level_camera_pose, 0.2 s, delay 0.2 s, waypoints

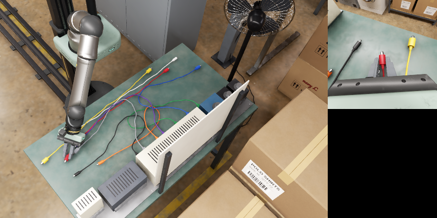R -338 1416 570, -20 74 -64, -95 0 31, 17. Camera 2336, 6 86 51, 100 -7 0
R416854392480574436405500531017

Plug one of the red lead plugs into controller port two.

R416850392480574436405500531000
